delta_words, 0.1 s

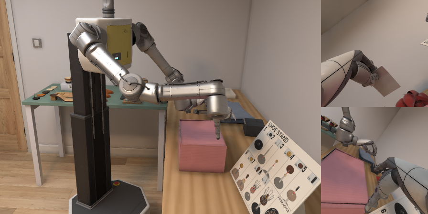R 277 476 1121, 15 93 34, 39 -37 84, 104, tips 9 -10 133, 25 111 135, 6 112 135, -11 113 131. L 353 457 1384, 90 42 -12, -42 91 6, 0, tips 18 -48 132, 25 -57 135, 10 -58 135, -11 -47 129. Base. Camera 693, 1 33 95, 100 -2 0

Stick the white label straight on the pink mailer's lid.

R right 0 close 1t500500501i500502499r499500501 L left 40 up 12 near 38 ccw 2t503465480i495525487m496514492r500499501 B500500500
